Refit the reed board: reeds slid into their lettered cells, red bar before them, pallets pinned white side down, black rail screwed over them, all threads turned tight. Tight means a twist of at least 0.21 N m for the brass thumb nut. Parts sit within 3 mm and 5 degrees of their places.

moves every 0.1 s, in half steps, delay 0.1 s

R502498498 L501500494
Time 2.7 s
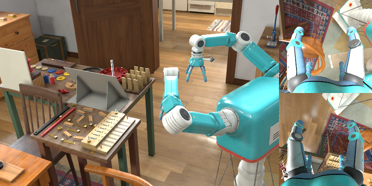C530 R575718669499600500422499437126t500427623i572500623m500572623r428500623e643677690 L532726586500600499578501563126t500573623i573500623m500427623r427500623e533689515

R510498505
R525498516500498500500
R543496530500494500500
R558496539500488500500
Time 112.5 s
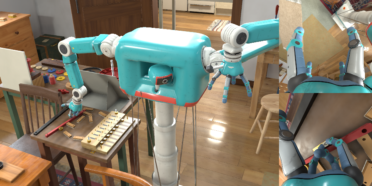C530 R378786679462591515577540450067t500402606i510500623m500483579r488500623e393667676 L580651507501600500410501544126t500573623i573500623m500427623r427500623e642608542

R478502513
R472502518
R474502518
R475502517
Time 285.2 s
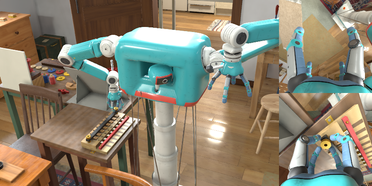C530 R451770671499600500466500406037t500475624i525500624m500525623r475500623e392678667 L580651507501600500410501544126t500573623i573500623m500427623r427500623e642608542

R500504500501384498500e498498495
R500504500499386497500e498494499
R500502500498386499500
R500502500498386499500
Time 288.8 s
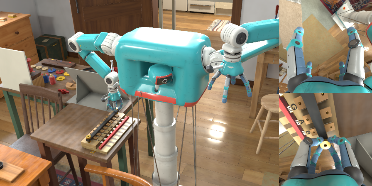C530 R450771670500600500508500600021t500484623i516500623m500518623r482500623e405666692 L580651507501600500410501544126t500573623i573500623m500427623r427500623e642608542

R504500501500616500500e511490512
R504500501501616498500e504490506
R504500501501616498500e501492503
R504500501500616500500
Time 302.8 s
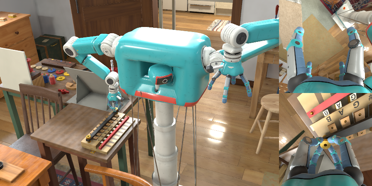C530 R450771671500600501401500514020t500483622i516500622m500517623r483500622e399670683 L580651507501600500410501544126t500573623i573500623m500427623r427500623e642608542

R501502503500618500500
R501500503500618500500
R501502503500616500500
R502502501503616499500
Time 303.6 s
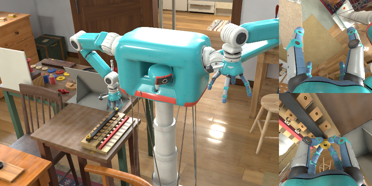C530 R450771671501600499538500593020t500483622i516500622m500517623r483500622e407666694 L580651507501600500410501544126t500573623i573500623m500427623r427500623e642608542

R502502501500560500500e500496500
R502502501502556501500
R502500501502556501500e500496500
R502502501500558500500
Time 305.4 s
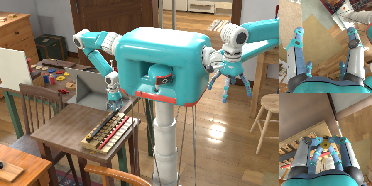C530 R450771671500600499599500489020t500483622i516500622m500517623r483500622e411665698 L580651507501600500410501544126t500573623i573500623m500427623r427500623e642608542

R500502500500484500500t500498500i502500500m500502500r498500500
R500502500500468500500t500497500i503500500m500503500r497500500
R500502500500440500500t500496500i504500500m500504500r496500500
R501502498500414500500t500495500i505500500m500506500r495500500
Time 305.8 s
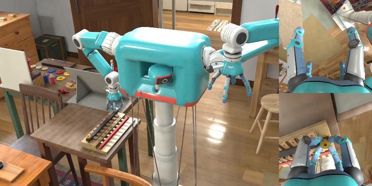C530 R450771671500600499600500502025t500480623i519500622m500519623r480500623e410665697 L580651507501600500410501544126t500573623i573500623m500427623r427500623e642608542

R501502498500402500500i505500500
R498502499498400499500
R500502500498400499500i503500501
R500502500500400500500t500499501
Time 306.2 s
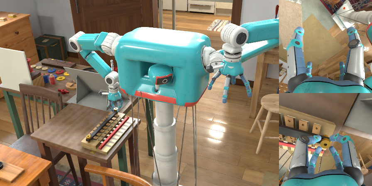C530 R450771671500600499576500565035t500476623i524500622m500525623r475500623e405666692 L580651507501600500410501544126t500573623i573500623m500427623r427500623e642608542

R500502500500400500500
R500502500500400500500
R500502500500400500500
R500502500500400500500
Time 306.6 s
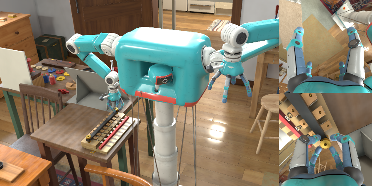C530 R450771671501600499520500598037t500475623i525500623m500525623r475500623e401668687 L580651507501600500410501544126t500573623i573500623m500427623r427500623e642608542

R500502500500400500500
R500502500498408499500
R500502500498442499500
R500504500500478500500
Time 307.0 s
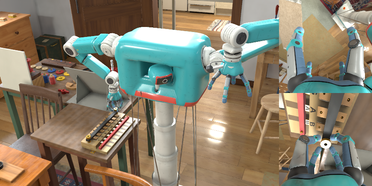C530 R450771671500600500442500581037t500475624i525500623m500525623r475500623e398670683 L580651507501600500410501544126t500573623i573500623m500427623r427500623e642608542

hold
hold
R498502499501504498500t500505500i495500500m500495500r504500500
R498502499501506498500t500506500m500494500r505500500
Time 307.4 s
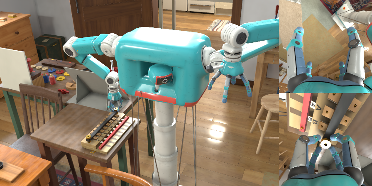C530 R450771671500600500434500575037t500475624i525500623m500525623r475500623e398670682 L580651507501600500410501544126t500573623i573500623m500427623r427500623e642608542

R498502499500512500500t500506500i494500500
R500502500500520500500t500506500i494500500m500494500r505500500
R500502500500536500500t500506500i494500500m500494500r505500500
R498502499502548501500t500501499i494500499m500494499r505500500e501492504
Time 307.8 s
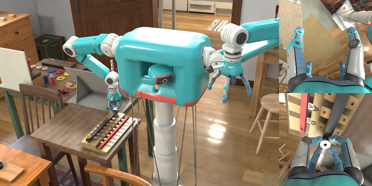C530 R450771671501600500441501581025t500481624i520500624m500519624r480500623e398670683 L580651507501600500410501544126t500573623i573500623m500427623r427500623e642608542

R498502499502554501500t500503498i497500498m500496498r502500499
R498504499499556502500t500510495i488500494m500487494r510500495
R500504500500556500500t500517492i481500489m500479488r521500488
R503502499500556500500t500519490i477500487m500474484r527500484
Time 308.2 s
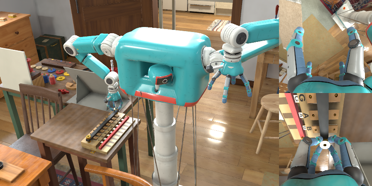C530 R450771671500600500476500597023t500482624i517500623m500518624r479500624e399669684 L580651507501600500410501544126t500573623i573500623m500427623r427500623e642608542

R502502501500556500500
R500502500500556500500r524500486
R500500500502556501500
R500500500502554501500
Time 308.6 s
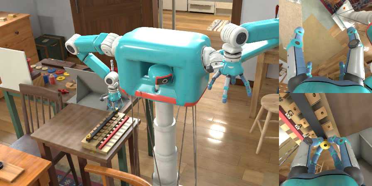C530 R450771671501600500512500599020t500484623i516500622m500517623r482500623e401668687 L580651507501600500410501544126t500573623i573500623m500427623r427500623e642608542

R500502500500540500500
R500502500500526500500
R500502500500500500500
hold
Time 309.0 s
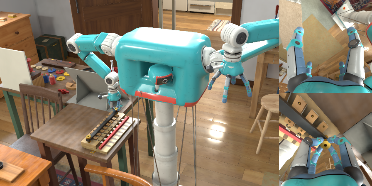C530 R450771671500600500546500589020t500484623i516500622m500517623r482500622e403667689 L580651507501600500410501544126t500573623i573500623m500427623r427500623e642608542

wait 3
Rt500516491i479500488m499476486r522500487
Rt500508496i490500495m499488494r511500495
Rt500499500i500500501m500500501r500500501
Rt500498500i502500500m500502500r498500500
Rt500497500i502500500m500503500r497500500
Rt500497499i503500499m500503499r497500499
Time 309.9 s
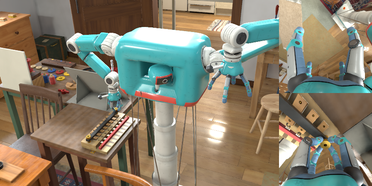C530 R450771671500600500542500591024t500482623i518500623m500519624r481500623e403667689 L580651507501600500410501544126t500573623i573500623m500427623r427500623e642608542

Rt500494500i507500500m500506500r494500500
Ri506500500m500505500r495500500
Rt500496500r497500500
Rt500498500r499500500
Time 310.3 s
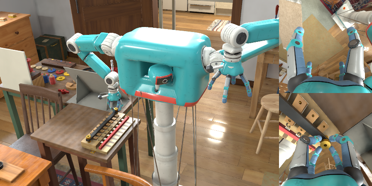C530 R450771671500600500542500591034t500477623i523500623m500524623r476500623e403667689 L580651507501600500410501544126t500573623i573500623m500427623r427500623e642608542

hold
Ri501500500
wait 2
R500482500t500495500i505500500m500505500r495500500
R498460499t500486500i514500500m500514500r486500500
R492440504t500483500i517500500m500517500r483500500
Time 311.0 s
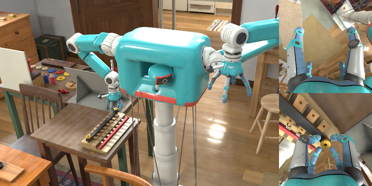C530 R450771671500600500542500591037t500475623i525500623m500525623r475500623e402666689 L580651507501600500410501544126t500573623i573500623m500427623r427500623e642608542

R482430509
R464432517i508500500r492500500
R449444524
R436458530
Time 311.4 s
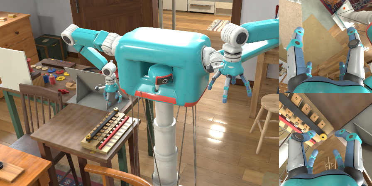C530 R446755673500600500542500591070t500458623i541500623m500542623r459500623e397651685 L580651507501600500410501544126t500573623i573500623m500427623r427500623e642608542

R430468535
R430474537
R433478533
R448484526
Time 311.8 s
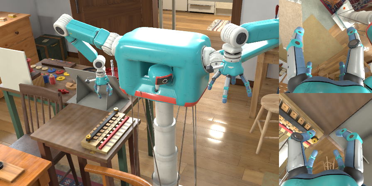C530 R433747679501600500542500591072t500457623i543500623m500543623r457500623e393633673 L580651507501600500410501544126t500573623i573500623m500427623r427500623e642608542

R464490517
R480498508
R493502502
hold
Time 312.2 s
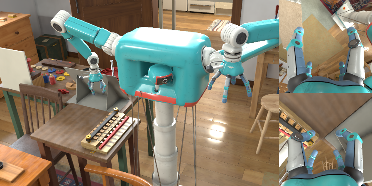C530 R423744684501600500542500591072t500457623i543500623m500543623r457500623e392628668 L580651507501600500410501544126t500573623i573500623m500427623r427500623e642608542

hold
hold
hold
hold
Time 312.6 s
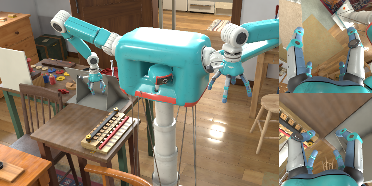C530 R423744684501600500542500591072t500457623i543500623m500543623r457500623e392628668 L580651507501600500410501544126t500573623i573500623m500427623r427500623e642608542

hold
hold
hold
hold
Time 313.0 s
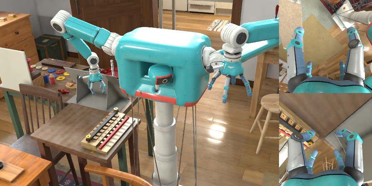C530 R423744684501600500542500591072t500457623i543500623m500543623r457500623e392628668 L580651507501600500410501544126t500573623i573500623m500427623r427500623e642608542

done
